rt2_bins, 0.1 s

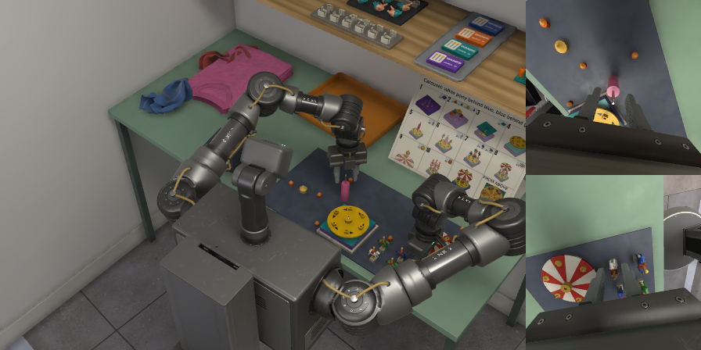R 463 -238 56, 0 0 -100, -100 8 0, 29. L 582 88 102, 0 -1 -100, 70 -72 0, 44. Base. Camera -653 -635 1566, 53 46 -71, 61 -79 -5

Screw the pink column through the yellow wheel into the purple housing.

0 128 128 128 128 128 128 189 128 128 128 128 128 128 153 128 128 128
